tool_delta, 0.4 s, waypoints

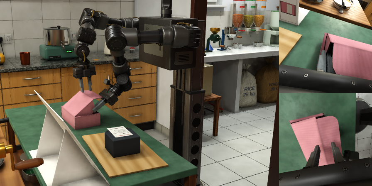R -280 450 1757, 7 100 5, 86 -8 51, 32. L -226 530 1660, -71 57 -41, -51 -2 86, 2. Base. Camera 618, 0 26 97, 100 0 0

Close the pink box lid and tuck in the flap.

R499499515498499503500 L500500500500500500498 B500500500
